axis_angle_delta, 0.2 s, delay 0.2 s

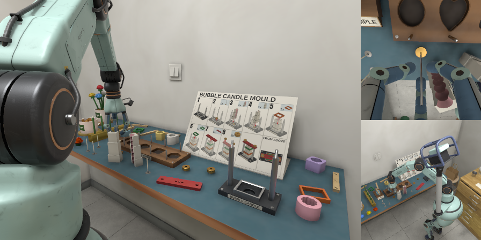R 472 314 905, 0 0 -100, -64 -77 0, 22, tips 0 -19 146, 17 9 147, -17 10 147. Base. Camera -156 -291 1174, 87 41 -26, 42 -91 -2

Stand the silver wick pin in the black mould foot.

position: 0.0 -0.1 -1.5; rotation: 0.61 0.03 0.79 0.1; gripper: 1.0; thumb: 0.0 0.5 -0.2; index: -0.7 -0.4 -0.3; middle: 0.7 -0.4 -0.3
base: 0.0 0.0 0.0
